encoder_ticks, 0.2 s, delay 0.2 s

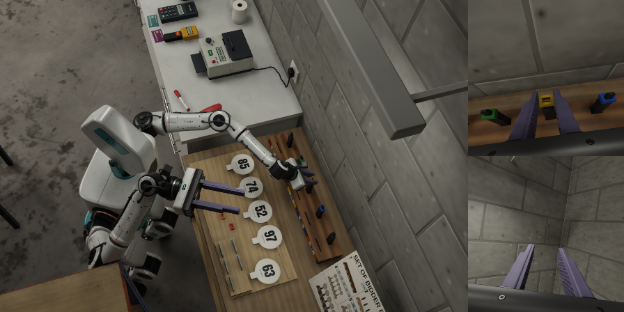R joints 150 31 -87 78 59 -66 -128, 534 -182 832, 98 0 17, 0 -100 0, 44. L joints 103 17 -121 50 73 -61 -103, 771 296 173, 60 39 -70, 55 -84 0, 27. Torso joints 343. Base. Camera 621 -706 2058, -10 47 -88, 96 27 4
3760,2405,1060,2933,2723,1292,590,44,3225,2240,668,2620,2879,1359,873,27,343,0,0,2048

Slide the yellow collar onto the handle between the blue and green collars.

3760,2406,1060,2933,2723,1292,590,44,3212,2241,666,2622,2867,1368,886,17,343,0,0,2048
